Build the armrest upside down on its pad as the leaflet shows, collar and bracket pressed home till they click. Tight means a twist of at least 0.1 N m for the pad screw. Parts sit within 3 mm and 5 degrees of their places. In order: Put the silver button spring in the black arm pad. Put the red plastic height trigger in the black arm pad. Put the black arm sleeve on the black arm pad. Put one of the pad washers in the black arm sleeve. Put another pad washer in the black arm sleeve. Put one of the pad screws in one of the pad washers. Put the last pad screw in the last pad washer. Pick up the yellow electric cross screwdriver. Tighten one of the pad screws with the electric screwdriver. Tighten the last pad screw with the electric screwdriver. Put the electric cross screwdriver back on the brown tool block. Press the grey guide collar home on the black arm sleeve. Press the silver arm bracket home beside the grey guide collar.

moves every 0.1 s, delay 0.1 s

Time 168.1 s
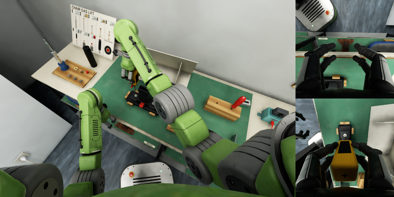C560 R483641360500600500546500589031t519477645i518524646m482526646r482475646e521594293 L443686315500600500412500547046t518531647i518469647m482469647r482531646e450642241

R502500499
hold
hold
hold
R500506500499500500500
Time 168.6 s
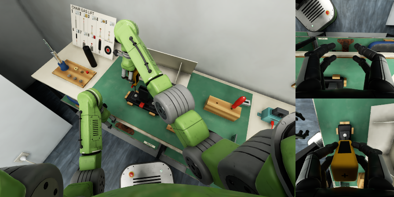C560 R483642360500600500546500589031t519477645i518524646m482526646r482475646e521594293 L443686315500600500412500547046t518531647i518469647m482469647r482531646e450642241

R499513500498500499500
R500512500
R500506500
R501505499t500532485i501455474m501452471r501547471
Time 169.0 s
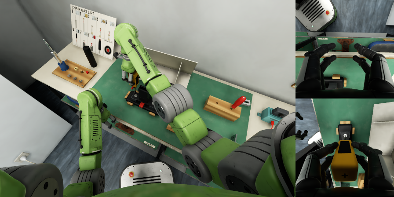C560 R483646360501600498546501589031t519477645i518524646m482526646r482475646e520595294 L443686315500600500412500547046t518531647i518469647m482469647r482531646e450642241

R501504498
R501502498
hold
hold
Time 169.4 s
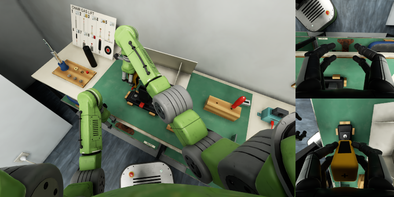C560 R483648360500600499546501589030t519478645i518524646m482526646r482475646e520596295 L443686316500600500412500547046t518531647i518469647m482469647r482531646e450642241

hold
hold
hold
hold
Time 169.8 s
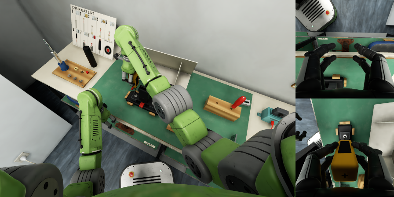C560 R483648360500600499546501589030t519478645i518524646m482526646r482475646e520596295 L443686316500600500412500547046t518531647i518469647m482469647r482531646e450642241

hold
R501504499
R501505499
R502505498
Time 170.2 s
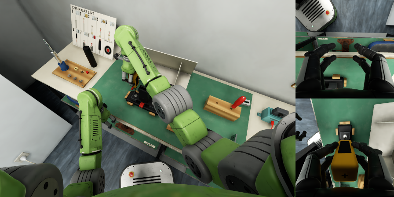C560 R482648361500600499546501589030t519478645i518524646m482526646r482475646e520596295 L443686316500600500412500547046t518531647i518469647m482469647r482531646e450642241

Rt499531485i501455474m501452471r501547472
hold
Ri501455474m501452471r501547472
R501505498i501455474m501452471r501547472
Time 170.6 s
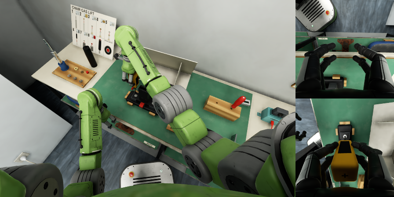C560 R482648361500600499546501589030t519478645i518524646m482526646r482475646e520596295 L443686316500600500412500547046t518531647i518469647m482469647r482531646e450642241

Ri501455474m501452472r501547472
Ri501455474m501452472r501547472
Ri501455474m501452471r501547471
Ri501455474m501452471r501547471
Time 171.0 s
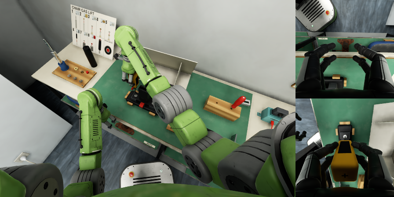C560 R482648361500600499546501589030t519478645i518524646m482526646r482475646e520596295 L443686316500600500412500547046t518531647i518469647m482469647r482531646e450642241

R502505499i501455474m501452472r501547472
Ri501455474m501452472r501547472
Ri501455474m501452471r501547472
R501505498i501455474m501452471r501547471
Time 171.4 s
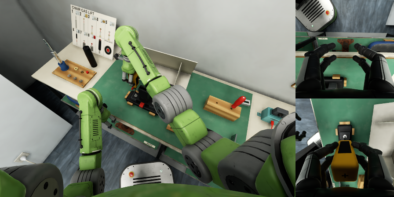C560 R482648361500600499546501589030t519478645i518524646m482526646r482475646e520596295 L443686316500600500412500547046t518531647i518469647m482469647r482531646e450642241

Ri502455474m501452471r501547471
Ri502455474m501452472r501547472
Ri502455474m502452472r502547472
Ri502455474m502452472r502547472
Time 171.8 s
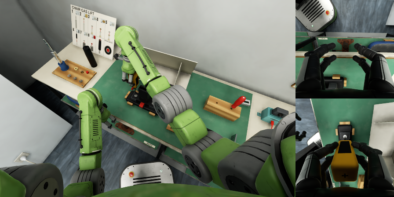C560 R482648361500600499546501589030t519478645i518524646m482526646r482475646e520596295 L443686316500600500412500547046t518531647i518469647m482469647r482531646e450642241

Ri502455474m502452471r502547471
Ri502455474m502452471r502547471
Ri502455474m502452472r502547472
Ri502455474m502452472r502547472
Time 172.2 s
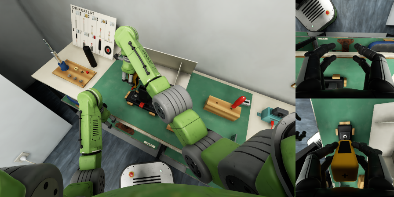C560 R482648361500600499546501589030t519478645i518524646m482526646r482475646e520597295 L443686316500600500412500547046t518531647i518469647m482469647r482531646e450642241

Ri502455474m502452472r502547472
Ri502455474m502452471r502547472
Ri502455474m502452471r502547472
Ri502455474m502452471r502547472
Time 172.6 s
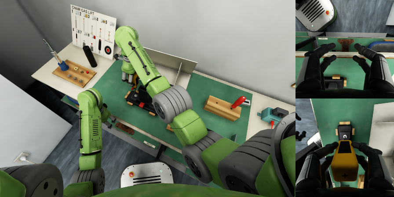C560 R482648361500600499546501589030t519478645i518524646m482526646r482475646e520597295 L443686316500600500412500547046t518531647i518469647m482469647r482531646e450642241

Ri502455474m502452471r502547471
R502504498i502455474m502452471r502547471
Rt499531486i502455474m502452472r502547472
Ri502455474m502452472r502547472
